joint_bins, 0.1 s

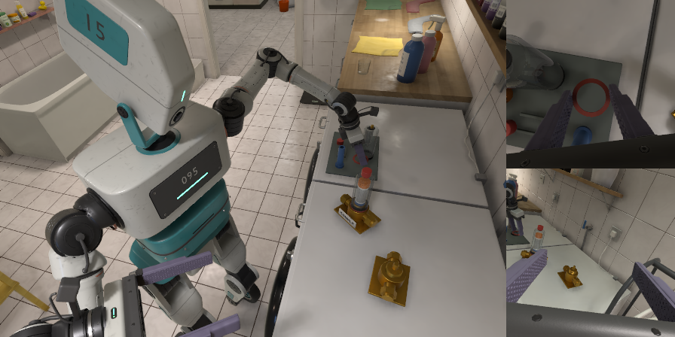R joints 27 27 26 138 -83 91 -19, 381 -156 1226, 47 87 -16, 88 -44 20, 128. L joints 74 108 -91 107 -105 57 44, 329 624 901, 27 22 -94, 63 -78 0, 55. Torso joints 388. Base. Camera 602 -267 1702, -50 53 -69, 78 62 -10

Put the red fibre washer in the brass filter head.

128 128 128 128 128 128 128 255 130 126 139 129 133 139 119 103 128 128 128 128
